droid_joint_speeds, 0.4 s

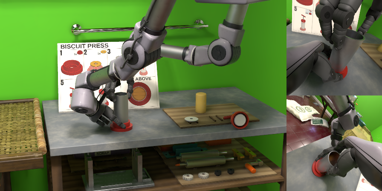R joints 8 -4 85 -149 80 109, 449 -45 881, 0 -1 -100, 36 93 -1, 51, tips 14 13 124, 23 80 126, 5 79 125, -11 40 58, -27 37 53. L joints 26 -11 40 51 -65 -39, 455 -43 781, -47 -57 -68, -79 62 3, 61, tips 15 -8 124, 24 -81 125, 5 -87 125, -12 -43 55, -28 -40 51. Torso joints 570. Base. Camera -571 1296 1349, 55 -79 -27, -83 -56 -1

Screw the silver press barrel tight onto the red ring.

[0.66, -0.08, -0.93, -0.18, 0.95, -1.78, 0.38, 0.001, -0.008, 0.000, 0.000, 0.013, -0.001, 0.000, 0.012, 0.001, 0.000, 0.000, 0.013, 0.001, 0.000, 0.010, 0.00, 0.00, 0.00, 0.00, 0.00, 0.00, 0.52, 0.000, 0.000, 0.000, 0.000, 0.000, 0.000, 0.000, 0.000, 0.000, 0.000, 0.000, 0.000, 0.000, 0.000, 0.000, 0.000, 0.000, 0.000, 0.000]
